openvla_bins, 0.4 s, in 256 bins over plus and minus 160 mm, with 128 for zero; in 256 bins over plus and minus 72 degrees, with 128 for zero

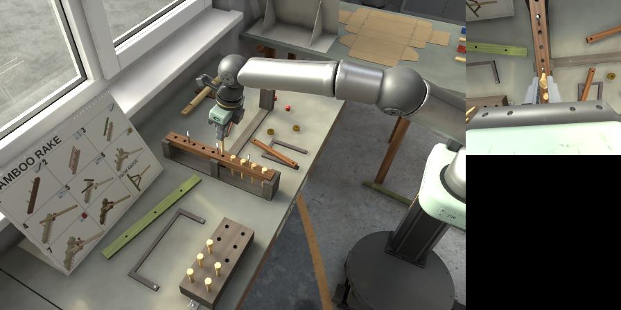R -30 -61 1034, -15 62 77, 48 -63 61, 14. Camera 878, 0 -69 -72

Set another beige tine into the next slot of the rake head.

129 150 152 128 128 128 0
